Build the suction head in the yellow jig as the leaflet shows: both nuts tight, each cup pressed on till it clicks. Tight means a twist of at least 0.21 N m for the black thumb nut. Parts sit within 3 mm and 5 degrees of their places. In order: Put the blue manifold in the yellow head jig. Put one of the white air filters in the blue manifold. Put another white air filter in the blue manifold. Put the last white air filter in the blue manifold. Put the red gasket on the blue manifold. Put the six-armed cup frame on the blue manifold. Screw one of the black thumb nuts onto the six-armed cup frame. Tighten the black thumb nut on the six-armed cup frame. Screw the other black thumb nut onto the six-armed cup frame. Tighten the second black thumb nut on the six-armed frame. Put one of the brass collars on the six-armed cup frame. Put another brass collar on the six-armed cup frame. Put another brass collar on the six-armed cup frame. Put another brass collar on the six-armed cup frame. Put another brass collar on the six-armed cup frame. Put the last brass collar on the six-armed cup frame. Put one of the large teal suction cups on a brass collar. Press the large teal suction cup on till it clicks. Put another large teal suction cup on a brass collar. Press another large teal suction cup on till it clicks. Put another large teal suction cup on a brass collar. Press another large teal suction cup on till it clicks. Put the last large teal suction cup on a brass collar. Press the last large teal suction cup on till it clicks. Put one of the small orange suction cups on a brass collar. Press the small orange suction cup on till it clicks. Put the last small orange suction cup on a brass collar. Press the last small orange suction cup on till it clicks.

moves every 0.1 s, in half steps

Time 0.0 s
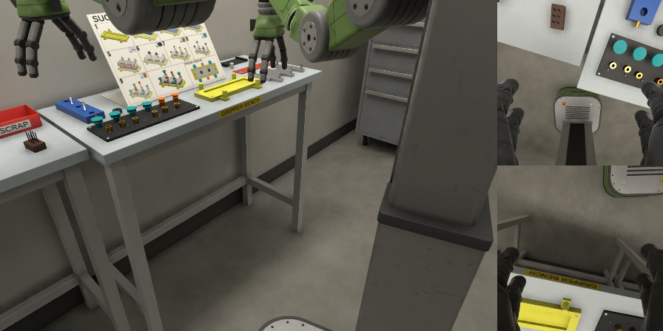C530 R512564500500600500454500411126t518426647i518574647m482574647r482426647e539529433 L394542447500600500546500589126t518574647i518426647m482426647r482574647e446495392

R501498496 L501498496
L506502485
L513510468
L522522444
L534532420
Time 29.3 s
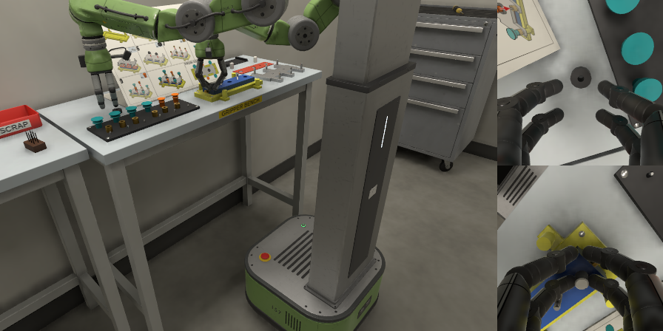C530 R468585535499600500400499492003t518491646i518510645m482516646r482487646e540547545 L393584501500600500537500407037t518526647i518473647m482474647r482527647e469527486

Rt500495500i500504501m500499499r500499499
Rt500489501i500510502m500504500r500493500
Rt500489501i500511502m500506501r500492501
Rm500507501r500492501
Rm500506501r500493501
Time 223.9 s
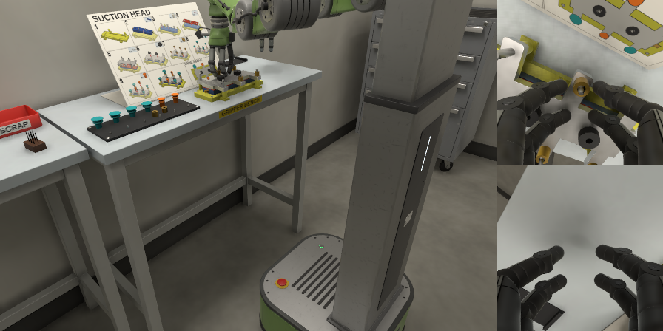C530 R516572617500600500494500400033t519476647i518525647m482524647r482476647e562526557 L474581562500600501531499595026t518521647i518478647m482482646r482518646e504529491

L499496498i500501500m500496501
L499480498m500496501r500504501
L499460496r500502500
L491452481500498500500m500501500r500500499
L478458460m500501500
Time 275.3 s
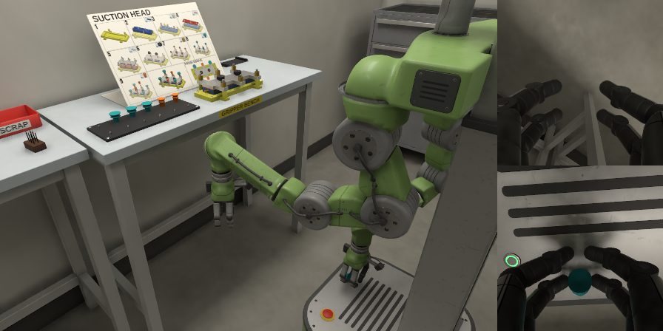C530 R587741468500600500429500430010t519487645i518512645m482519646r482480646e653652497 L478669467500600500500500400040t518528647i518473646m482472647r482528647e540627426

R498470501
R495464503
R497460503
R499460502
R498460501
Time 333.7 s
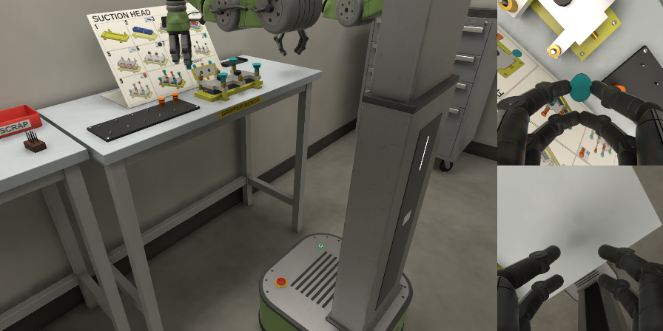C530 R538572597500600500598500518040t519472647i518528647m482528646r482472647e580529535 L446566542500600500503500400017t518517646i518483645m482494642r482506642e493521483

L541520552i500519492m500507496r500493496
L522526525
L507518506
Li500521491m500508496r500492496
Lt500484493i500523490m500510495r500491495
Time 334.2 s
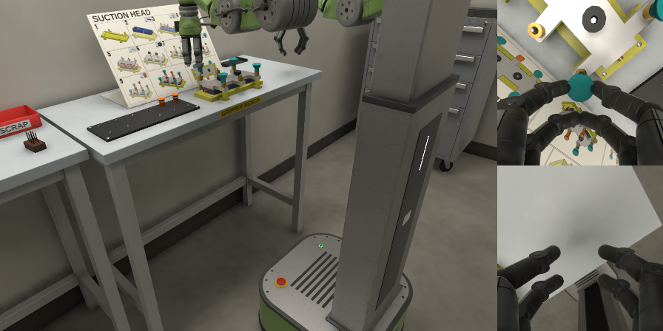C530 R538572597500600500598500518040t519472647i518528647m482528646r482472647e580529535 L452570550500600500503500400020t518517646i518482646m482494641r482506641e495524487

Lt500483493i500524490r500490495
Lt500482492i500525489m500511494r500489495
Lt500481492i500526488m500512494r500489494
hold
Li500527488
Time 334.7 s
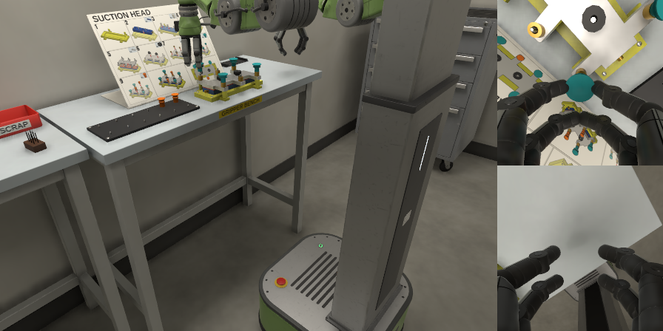C530 R538572597500600500598500518040t519472647i518528647m482528646r482472647e580529535 L452570550500600500503500400022t518518646i518480646m482494641r482505641e495524487

hold
hold
L501500496
L501500496500502500500
L501502496
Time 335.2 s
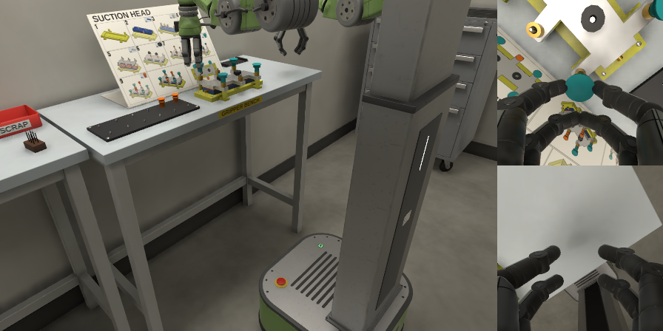C530 R538572597500600500598500518040t519472647i518528647m482528646r482472647e580529535 L452570549500600500502500400024t518519646i518479646m482494641r482505641e495524487

L501506496
L501510496
L501508498
L501508498
L501510498
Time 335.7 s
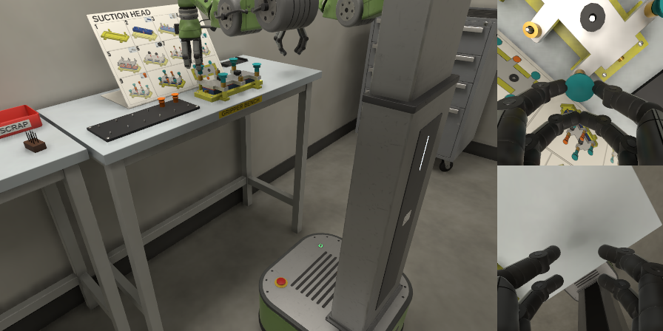C530 R538572597500600500598500518040t519472647i518528647m482528646r482472647e580529535 L452572549500600500502500400024t518519646i518479646m482494641r482505641e495525487

L501508496
hold
hold
L501500498
hold
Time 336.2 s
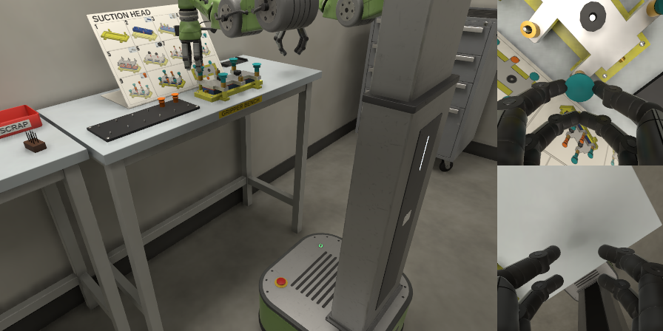C530 R538572597500600500598500518040t519472647i518528647m482528646r482472647e580529535 L452573549500600500502500400024t518519646i518479646m482494641r482505641e495526487

Lt500490496i500516495m500506497r500494497
Lt500499500i500501500m500501500r500499500
Lt500501500i500499500m500499500r500501500
Lt500501500i500499500m500498500r500501500
Lt500502500i500498500m500498500r500502500
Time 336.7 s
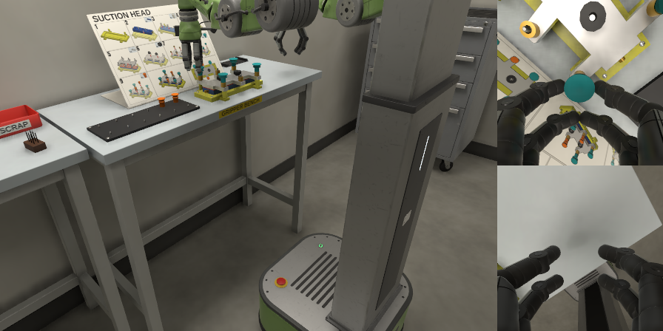C530 R538572597500600500598500518040t519472647i518528647m482528646r482472647e580529535 L452574549500600500502500400029t518521647i518477647m482492642r482507642e495526487

Lt500502500i500498500m500498500r500502500
Lt500507500i500493500m500487503r500514503
Lt500506500i500494500m500484504r500516504
Li500497500m500485504r500515504
Lm500490502r500510502
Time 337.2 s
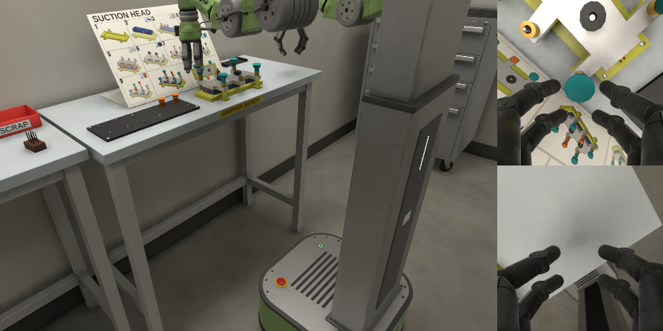C530 R538572597500600500598500518040t519472647i518528647m482528646r482472647e580529535 L452574549500600500502500400041t518528647i518471647m482477646r482523646e495526487

Li500501500r500506501
hold
L501494498
L501486498
L502480494m500499501
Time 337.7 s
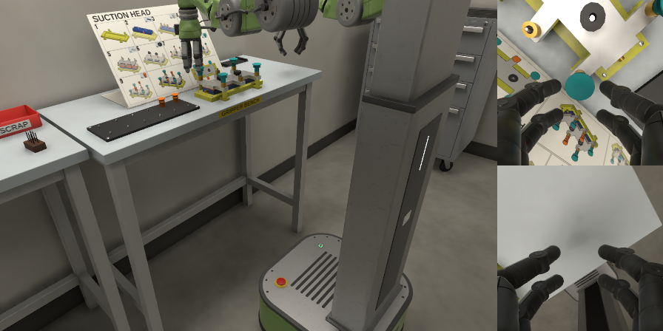C530 R538572597500600500598500518040t519472647i518528647m482528646r482472647e580529535 L452572549500600500502500400041t518528647i518472647m482473646r482527646e495525487

L501478490
L501484484
L501490475
L502498471
L501506475
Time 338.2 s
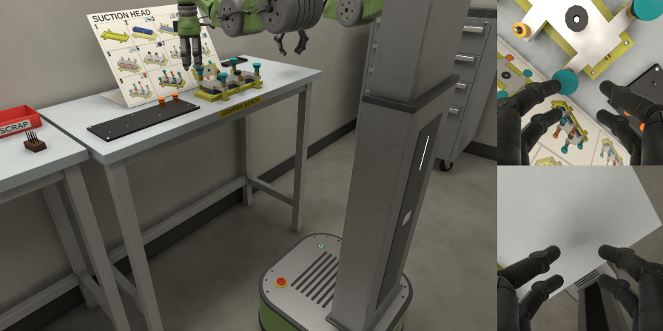C530 R538572597500600500598500518040t519472647i518528647m482528646r482472647e580529535 L452570544500600501502501400041t518528647i518472647m482472647r482527646e496525484

L500510485
L502516492
L501518496
L501522496
L502524494
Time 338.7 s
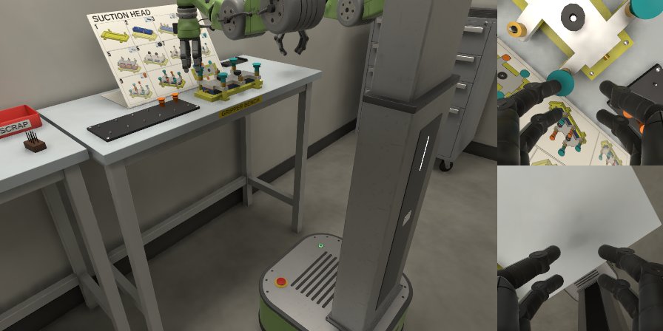C530 R538572597500600500598500518040t519472647i518528647m482528646r482472647e580529535 L452571544500600502502502400040t518528647i518472645m482472647r482527646e496526482

L502522494
hold
Li500500503
hold
L502510492
L502496492i500499504
L502482494i500499503
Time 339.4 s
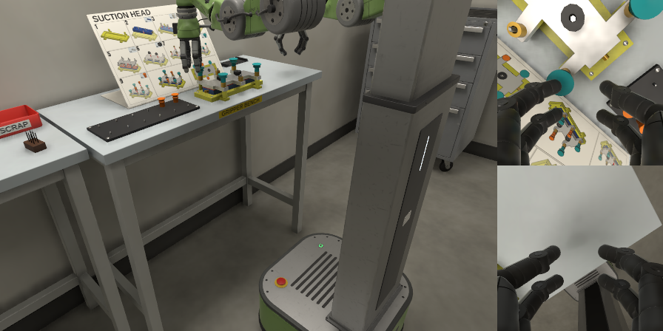C530 R538572597500600500598500518040t519472647i518528647m482528646r482472647e579529535 L452570543501600502502502400041t518528647i518472647m482472647r482527646e496526482

L501470496
L502468499i500501499
hold
hold
Li500500499
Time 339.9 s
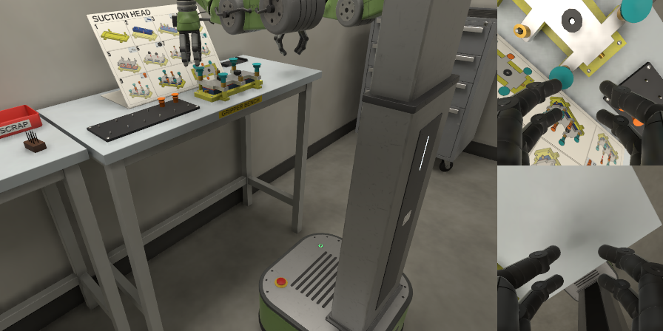C530 R538572597500600500598500518040t519472647i518528647m482528646r482472647e580529535 L452566543500600501502501400040t518528647i518472647m482472647r482527646e496523483

hold
hold
L489498482500496500500t500497500i500502500m500503500r500498501
L475498464500492500500t500496499i500506499m500506499r500496500
Re499502502 L457498442500488500500t500490497i500514496m500514496r500487497e489496472
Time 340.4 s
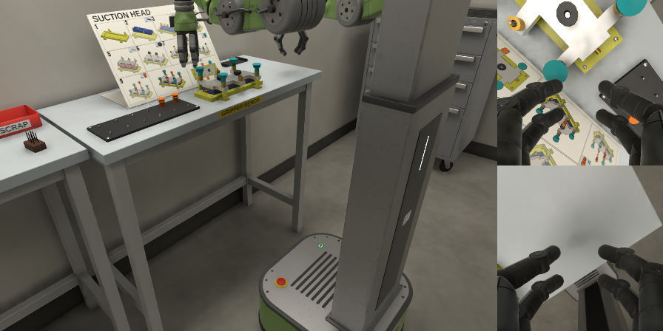C530 R538572597500600500598500518040t519472647i518528647m482528646r482472647e580529535 L449566540500600500505500400036t518526647i518474647m482474647r482526647e496523481

L444498426500482500500t500498499i500503499m500504499r500497499
L433502414500476500500t500502501i500497501m500497501r500502501
L429506409500472500500t500504502
L435514417500474500500
L447526431499478502500m500498500
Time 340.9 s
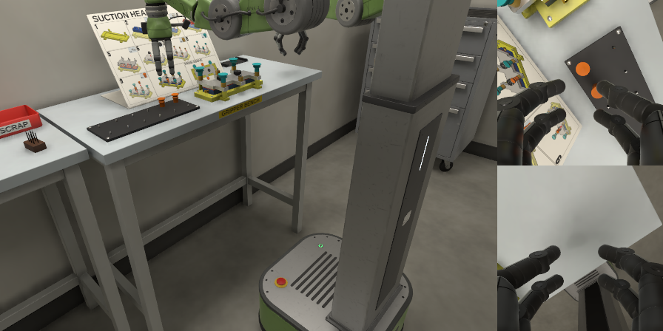C530 R538572597500600500598500518040t519472647i518528647m482528646r482472647e580529535 L434566521500600501523501403033t518525647i518476647m482476647r482524647e491525472

L461540447498482501500
L474548461498484501500
L484548477499488502500
L493542490502492501500
L499524496
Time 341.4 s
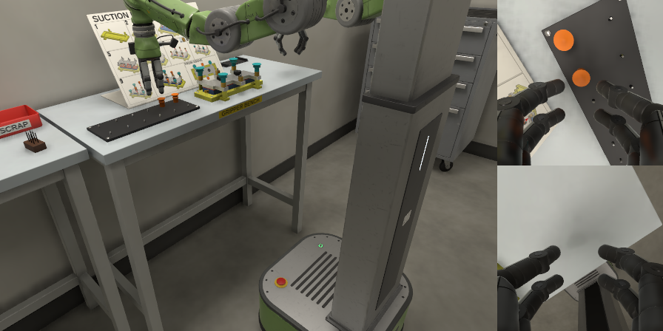C530 R538572597500600500598500518040t519472647i518528647m482528646r482472647e580529535 L426579510500600501537501407034t518525647i518475647m482475647r482525647e489531469

hold
L502500499499500502500
hold
hold
L502506499
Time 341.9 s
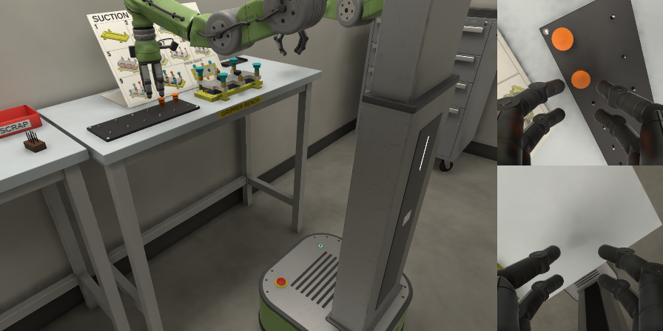C530 R538572597500600500598500518040t519472647i518528647m482528646r482472647e580529535 L426580510500600501538501407034t518525647i518475647m482475647r482525647e489532468

L502516499498500499500
L502522499
L502522499
L502518499
L501512498
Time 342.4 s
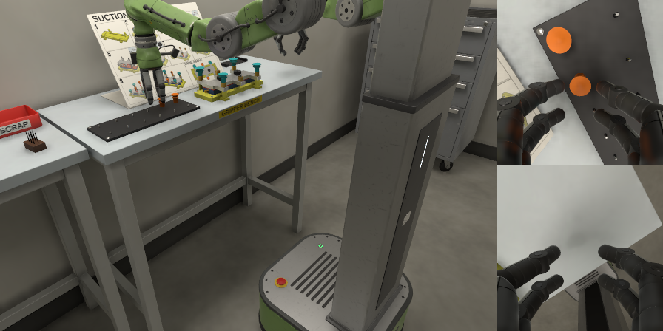C530 R538572597500600500598500518040t519472647i518528647m482528646r482472647e580529535 L426585510500600500538500407034t518525647i518475647m482475647r482525647e490534468

L501506498
hold
hold
Lt500494500i500506500m500506500r500494500
Lt500489500i500511500m500511500r500489500
Lt500495498i500507498m500507498r500492498
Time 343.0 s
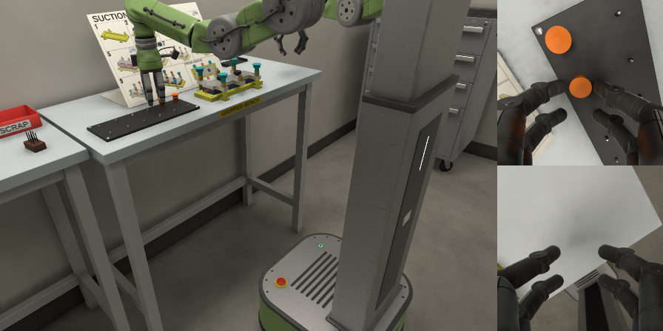C530 R538572597500600500598500518040t519472647i518528647m482528646r482472647e580529535 L426586510500600500538500407024t518520647i518480647m482479647r482520647e490534468

Lt500484494i500523491m500523491r500476491
Lt500473486i500538478m500536479r500464478
Lt500467481i500544471m500539473r500461472
Lt500469482i500542472m500530479r500470478
Lt500471483i500540474m500529481r500471480
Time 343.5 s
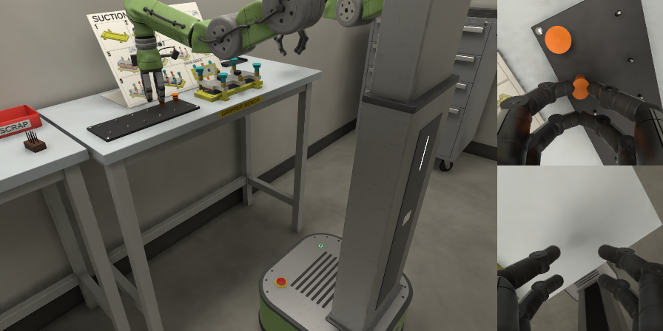C530 R538572597500600500598500518040t519472647i518528647m482528646r482472647e580529535 L426586510500600500538500407012t518514645i518486645m482495641r482504641e490534468

Lt500474486i500537477m500527483r500473482
Li500536478m500526484r500474483
Lt500475487i500536479m500525485r500474484
Lt500475487i500535479r500475484
Lt500476488i500535480m500524486r500476485
Lt500476488i500534481m500523487r500477486
L502488499t500477488i500533482m500522487r500478487
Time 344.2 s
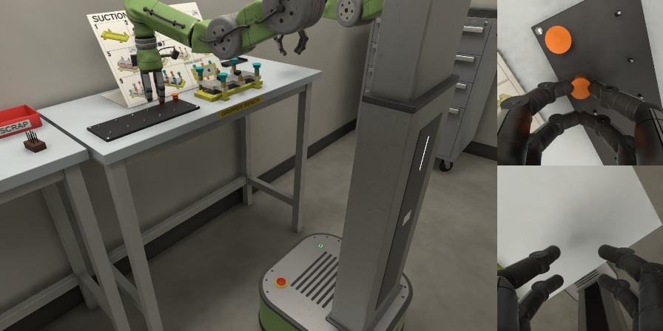C530 R538572597500600500598500518040t519472647i518528647m482528646r482472647e580529535 L426586510500600500538500407014t519515645i518485645m482495642r482505642e490534468

L502468499t500477489i500532483m500521488r500479488
L508448502t500478489i500531483m500519489r500480488
L517434507t500478490r500480489
L529430515t500479490i500531484m500518490r500481490
L542436520i500531484r500482490
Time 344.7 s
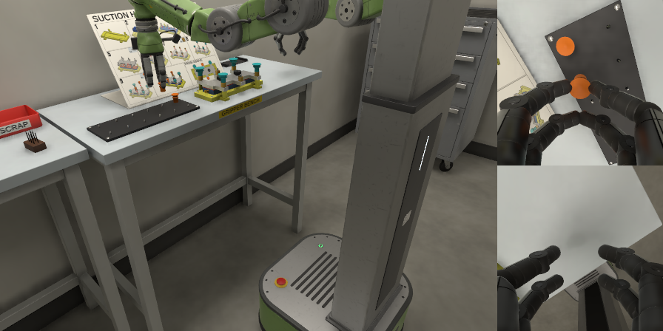C530 R538572597500600500598500518040t519472647i518528647m482528646r482472647e580529535 L429573512500600500538500407016t519516646i518484646m482495642r482505642e491529469

L556448529t500479490i500530484m500517491
L573458536t500480491i500530485
L587470544m500516492r500483491
L600480550i500529485
L609488554
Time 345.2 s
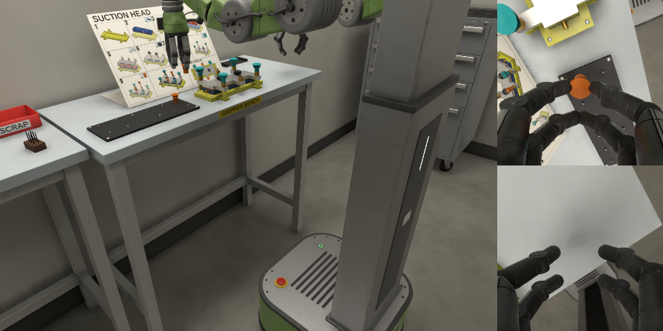C530 R538572597500600500598500518040t519472647i518528647m482528646r482472647e580529535 L448563522499600500538500407016t519516646i518484646m482495642r482505642e500526470

L614494558
L616498561t500481491i500528486m500515492r500484491
L618500559
L609508554t500481492r500485492
L593518546
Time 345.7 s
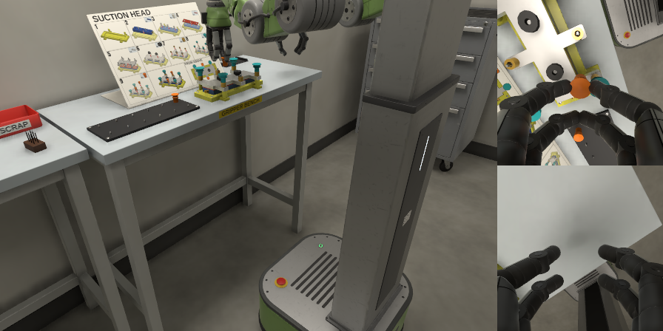C530 R538572597500600500598500518040t519472647i518528647m482528646r482472647e580529535 L475562536499600499538500407017t519516646i518484646m482495642r482505642e510528473

L568528532
L539534517
L517528507i500527487m500514492
L506514500
Lt500482492i501526488m500513493r500486493
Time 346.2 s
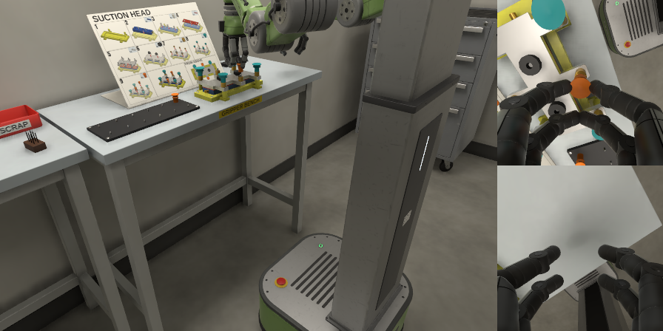C530 R538572597500600500598500518040t519472647i518528647m482528646r482472647e580529535 L487570543500600499538500407017t519516646i518484646m482495642r482505642e512534475

hold
hold
L499498498
hold
L497500497
L499504498
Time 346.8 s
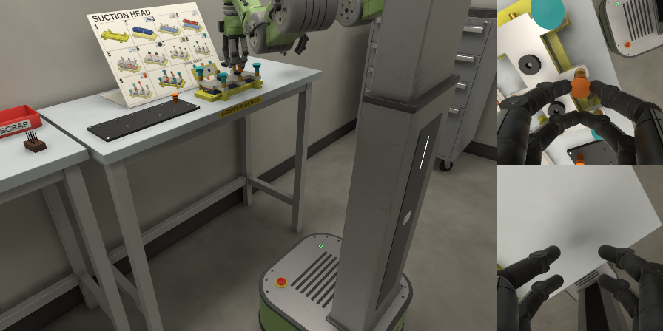C530 R538572597500600500598500518040t519472647i518528647m482528646r482472647e580529535 L487570542500600500538500407017t519516646i518484646m482495642r482505643e512534475

L501508498e501500498
L501508498e501500496
L501508496e501500496
L501508496e501502496
Re499502502 L501508498e501498496
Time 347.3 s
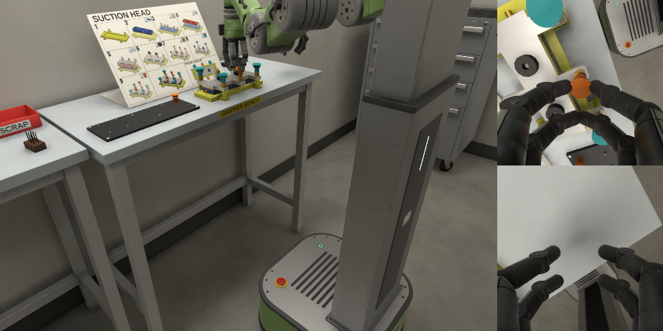C530 R538572597500600500598500518040t519472647i518528647m482528646r482472647e580529535 L487572542500600500538500407017t519516646i518484646m482495642r482505643e513534474

L501508498t499482492i501525488e501500498
L501506498e500502500
L501502498502502501500e500502500
Le500500500
hold
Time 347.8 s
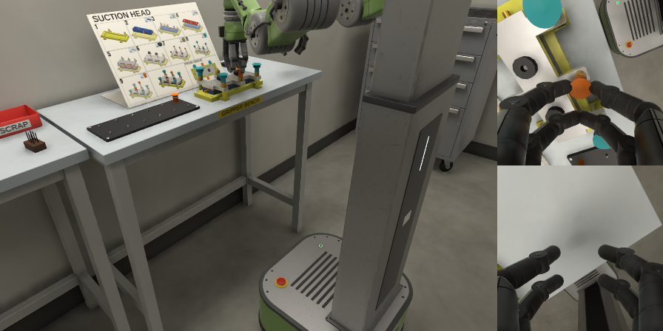C530 R538572597500600500598500518040t519472647i518528647m482528646r482472647e580529535 L487573542500600500537500407017t518516646i518484646m482495642r482505643e513534473

hold
Lt500491497i501514495m500507497r500493497
Lt501500500i500501500m500501500r500499500
Lt500501500i500499500m500499500r500501500
Lt500501500i500499500m500499500r500501500
Lt500502500i500498500m500498500r500502500
Lt500503500i500498500m500498500r500502500
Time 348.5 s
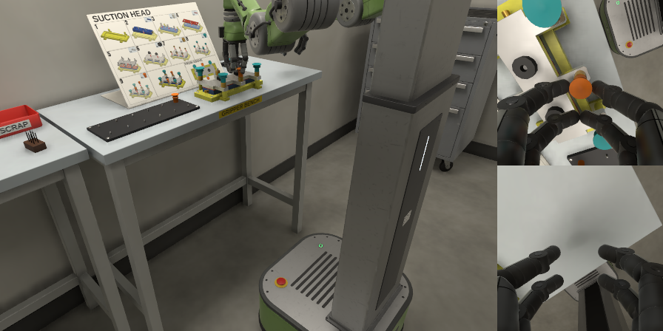C530 R538572597500600500598500518040t519472647i518528647m482528646r482472647e579529535 L487573542500600500537500407022t518519647i518481647m482492643r482508643e513534473

Lt500506500i500494500m500489502r500511502
Lt500504500i500495500m500487503r500513503
Lm500488503r500512503
Lm500492502r500508502
hold
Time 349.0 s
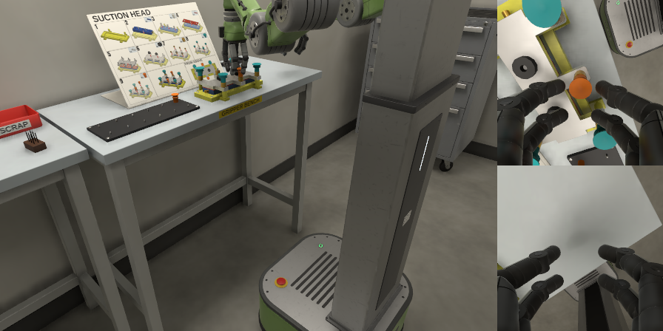C530 R538572597500600500598500518040t519472647i518528647m482528646r482472647e580529535 L487573542500600500537500407032t518524647i518476647m482478646r482522647e513534473

hold
L501494498
L501488498m500499500r500501500
L502482494
L503478490
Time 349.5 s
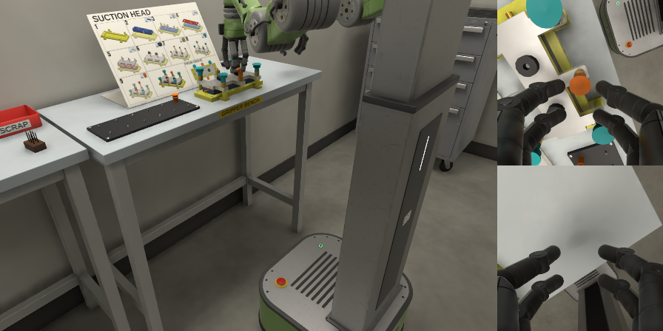C530 R538572597500600500598500518040t519472647i518528647m482528646r482472647e580529535 L487571542500600500537500407032t518524647i518476647m482476646r482523647e513533473

L506482485
L508490479
L509498478
L508506479
L506512487
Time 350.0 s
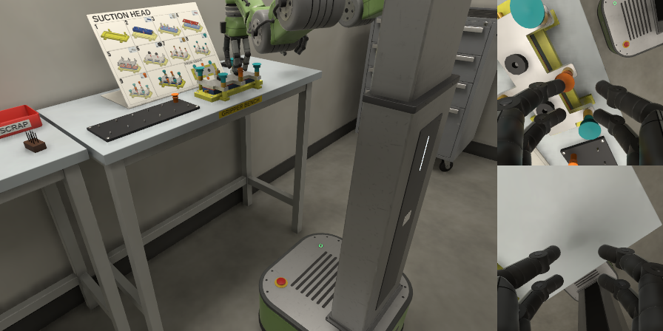C530 R538572597500600500598500518040t519472647i518528647m482528646r482472647e580529535 L488569538500600501537501407032t518524647i518476647m482476646r482524647e514532469

L502516492
L501518496
L501520496
L501520496
Li500497503
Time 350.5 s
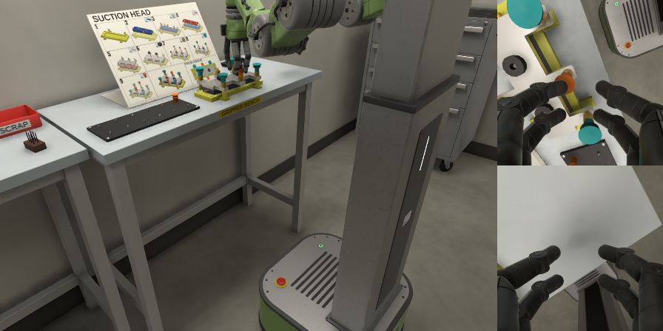C530 R538572597500600500598500518040t519472647i518528647m482528646r482472647e579529535 L489571538500600502537502407029t518524647i518479644m482476646r482524647e515534469

Li500496504
Li500495504
hold
L502506492t500501500i500492504m500499500r500501500
L502488494i500492505
L490474491i500492504
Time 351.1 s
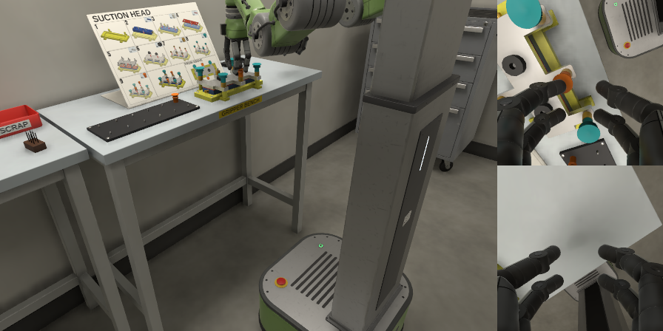C530 R538572597500600500598500518040t519472647i518528647m482528646r482472647e579529535 L489570537500600501537501407033t518524647i518475647m482476646r482524647e514533469

L472464490i500495502r500501500
L443468479i500502498
L415482469i500504498
L394494463
L383498460
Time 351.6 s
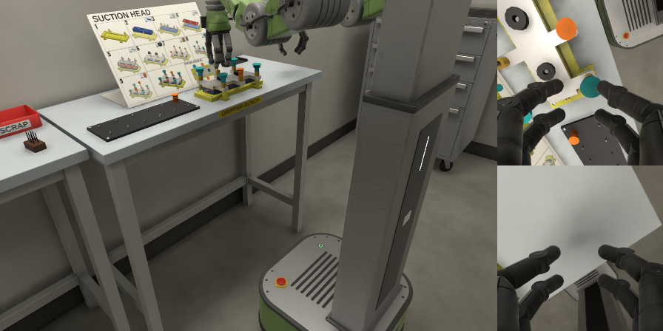C530 R538572597500600500598500518040t519472647i518528647m482528646r482472647e580529535 L472564532500600501537500407035t518525647i518474647m482475646r482525647e509528469

L381502459i500501499
L386508461
L397514466
L411522470
L428534475
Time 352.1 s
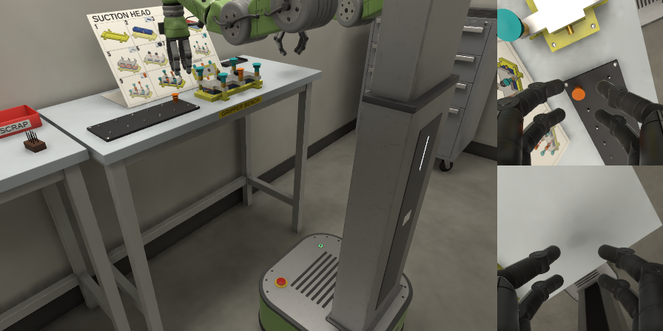C530 R538572597500600500598500518040t519472647i518528647m482528646r482472647e580529535 L446567523501600500537500407033t518525647i518475646m482475646r482525647e497527472

L445546480
L464550488
L481546493
L495534496
hold
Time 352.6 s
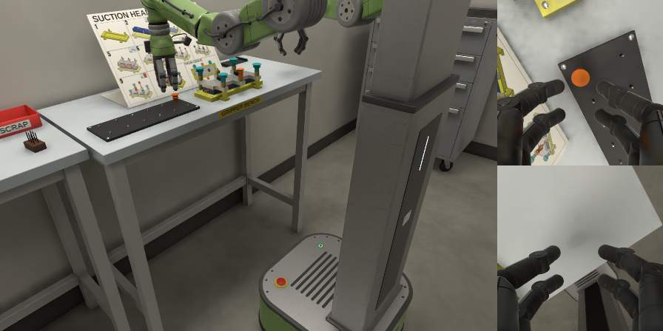C530 R538572597500600500598500518040t519472647i518528647m482528646r482472647e580529535 L434579520501600500537500407034t518525647i518475646m482475646r482525647e493533472

hold
hold
hold
L501510498
L501520498
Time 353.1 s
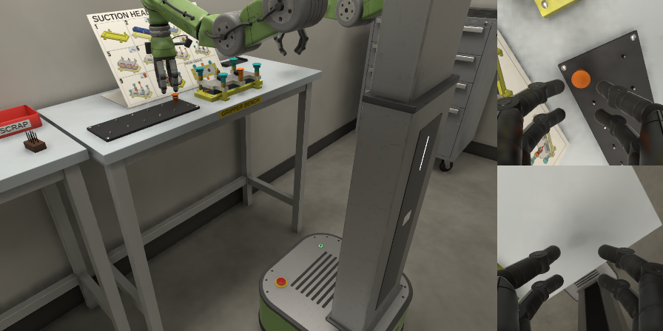C530 R538572597500600500598500518040t519472647i518528647m482528646r482472647e580529535 L435580520500600500537500407034t518525647i518475646m482475646r482525647e493534471

L501524498
L501522498
L503518497
L503512497
L501506498
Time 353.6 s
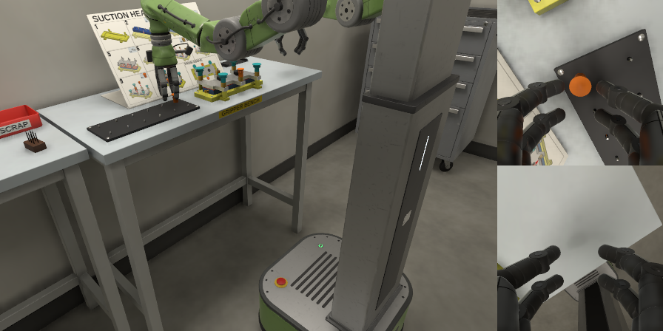C530 R538572597500600500598500518040t519472647i518528647m482528646r482472647e580529535 L435586519500600500537500407034t518525647i518475646m482475646r482525647e493536471

hold
hold
hold
Lt500494500i500505500m500505500r500494500
Lt500489500i500511500m500511500r500488500
Lt500495499i500506499m500507499r500492498
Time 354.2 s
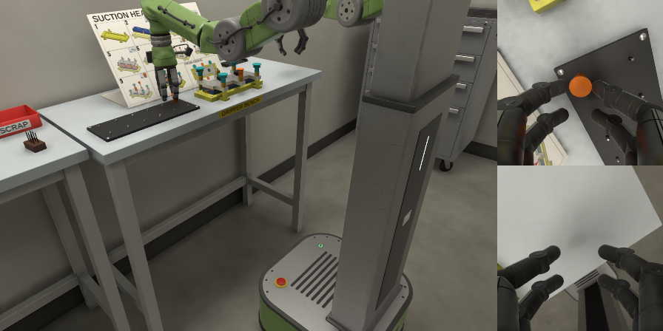C530 R538572597500600500598500518040t519472647i518528647m482528646r482472647e580529535 L434586519500600500537500407021t518518647i518481647m482481647r482518647e493536471

Lt500484493i500523491m500523491r500477490
Lt500473486i500537479m500536479r500464479
Lt500468481i500543472m500539473r500461474
Lt500469482m500530479r500470479
Lt500470483i500540475m500530480r500471481
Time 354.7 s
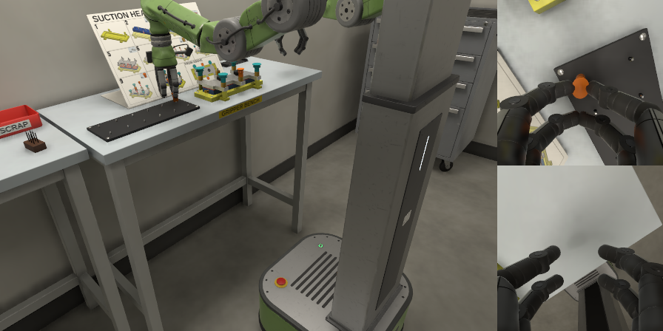C530 R538572597500600500598500518040t519472647i518528647m482528646r482472647e580529535 L434586519500600500537500407011t518513644i518486644m482495641r482504641e493536471

Lt500473485i500537477m500528481r500473482
L502496499t500474487i500536479m500527483r500474484
L502480499t500475487i500535479r500475484
L504458501t500475487i500534480m500525484r500476485
L507436506t500476487i500533481m500524485r500477486
L515424515t500477489i500532483m500523487r500478488
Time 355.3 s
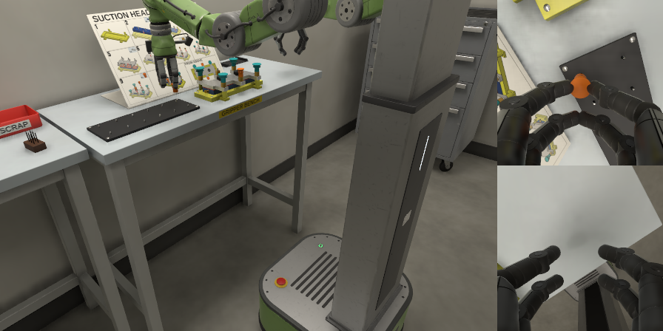C530 R538572597500600500598500518040t519472647i518528647m482528646r482472647e580529535 L435576520500600501537501407013t518514645i518485645m482495642r482504641e493533472

L521426527i500532483m500522488r500479488
L530440540t500478489i500532483m500521488r500480488
Re499502502 L541454553t500478489i500531484m500520488r500481489e504462530
L548466564t500479490i500529485m500519489r500482490
L559478575i500529486m500518491r500483491
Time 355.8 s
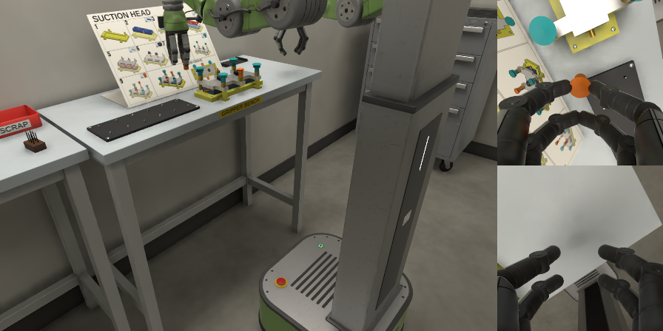C530 R538572597500600500598500518040t519472647i518528647m482528646r482472647e580529535 L445564534500600500537500407016t518515646i518483646m482494642r482504642e494524478

L567488586t500480491i500529486m500517491r500484491
L571494593500498500500i500528486
L574500596t500481491m500516491r500485492e514492560
L567510586i500527487e514494552
L553520567t500481492m500515492r500486493
